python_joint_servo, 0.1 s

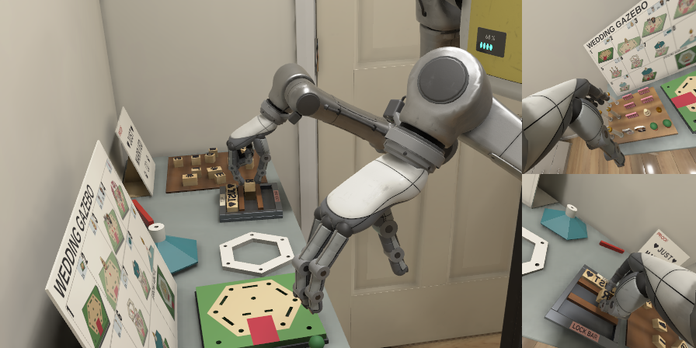R joints -11 10 11 130 3 -85 14, 416 -436 68, -1 -1 -100, 93 -38 -1, 10, tips 16 32 134, 17 67 135, 7 49 68, -11 46 60. L joints 30 44 -39 134 25 -99 62, 551 200 218, 0 0 -100, -100 0 0, 104, tips 9 10 133, 25 -112 135, 6 -113 135, -11 -113 131. Torso joints 811. Base. Camera 866 688 596, -36 -84 -39, -91 41 -5
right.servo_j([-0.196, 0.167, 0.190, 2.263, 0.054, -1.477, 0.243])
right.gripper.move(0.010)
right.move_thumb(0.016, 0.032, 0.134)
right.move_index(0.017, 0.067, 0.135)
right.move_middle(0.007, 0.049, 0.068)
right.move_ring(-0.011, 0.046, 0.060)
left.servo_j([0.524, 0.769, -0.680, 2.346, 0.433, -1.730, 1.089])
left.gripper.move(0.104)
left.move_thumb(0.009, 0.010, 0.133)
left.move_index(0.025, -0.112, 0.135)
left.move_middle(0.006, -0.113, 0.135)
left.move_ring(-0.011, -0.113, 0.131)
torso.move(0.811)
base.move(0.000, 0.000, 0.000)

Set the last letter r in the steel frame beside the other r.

right.servo_j([-0.202, 0.167, 0.184, 2.256, 0.045, -1.462, 0.250])
right.gripper.move(0.000)
right.move_thumb(0.016, 0.043, 0.131)
right.move_index(0.018, 0.058, 0.132)
right.move_ring(-0.011, 0.045, 0.061)
